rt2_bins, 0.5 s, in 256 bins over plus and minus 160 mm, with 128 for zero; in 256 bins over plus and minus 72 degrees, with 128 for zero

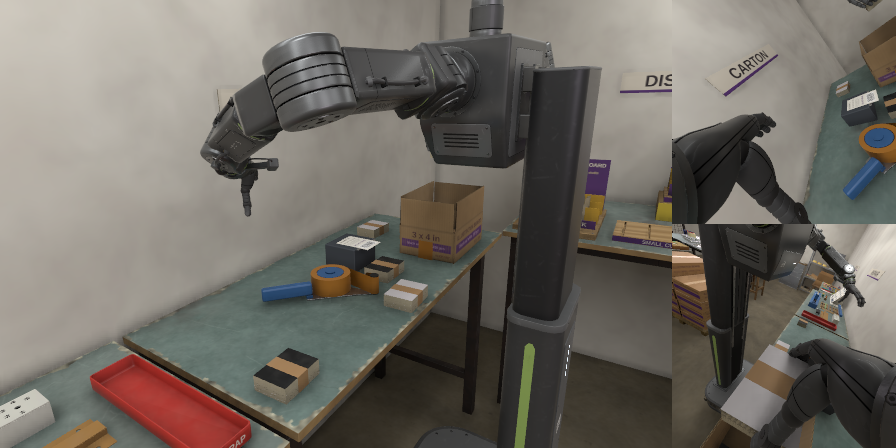R 264 -343 342, -36 -4 -93, -3 100 -3, 81, tips 13 -16 100, 17 93 102, 3 93 104, -10 93 100, -24 87 86. L 434 313 312, 22 -26 -94, -60 72 -35, 81, tips 12 29 91, 18 -107 92, 3 -108 94, -11 -108 90, -25 -103 72. Base. Camera -259 926 531, 58 -76 -30, -80 -59 -4

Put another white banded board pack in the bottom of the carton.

0 128 127 137 128 128 128 0 129 127 128 128 128 128 128 128 128 128 128 128 128 128 128 127 128 137 128 128 128 0 128 128 128 128 128 128 128 128 128 128 128 128 128 128 128 128 128 128
